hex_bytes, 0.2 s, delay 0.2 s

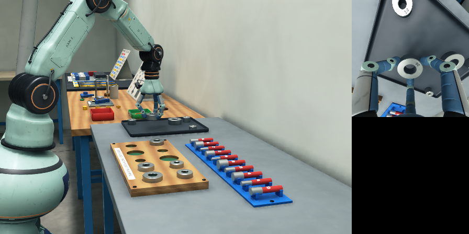R -96 331 1629, 1 100 0, 96 -1 28, 48, tips 0 -32 146, 27 16 146, -28 16 146. Base. Camera 380, 0 20 98, 100 0 0

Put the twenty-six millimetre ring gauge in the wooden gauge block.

5DD73C7F4800800800C46800800800800800800800800800800800800
